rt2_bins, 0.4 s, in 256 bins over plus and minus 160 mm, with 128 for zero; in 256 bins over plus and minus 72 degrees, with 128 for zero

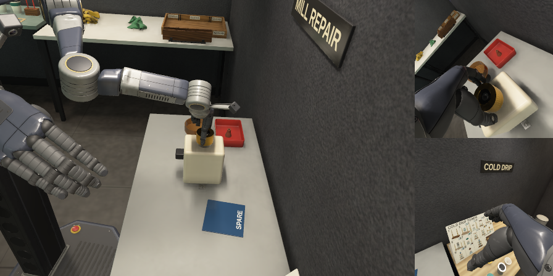R 426 -358 502, 57 25 -78, 69 -67 28, 96, tips 15 -12 123, 21 106 124, 4 106 125, -13 107 122, -28 104 102. L 541 169 192, -1 0 -100, 1 -100 0, 72, tips 15 -3 125, 24 -90 126, 6 -90 126, -10 -40 66, -21 -39 60. Base. Camera 632 -660 800, -8 80 -60, 99 15 7

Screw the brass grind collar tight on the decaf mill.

0 128 128 128 128 128 128 0 128 128 128 128 128 128 128 128 128 128 128 128 128 128 128 128 128 127 128 127 203 64 128 128 128 128 128 128 128 128 128 128 128 128 128 128 128 128 128 128
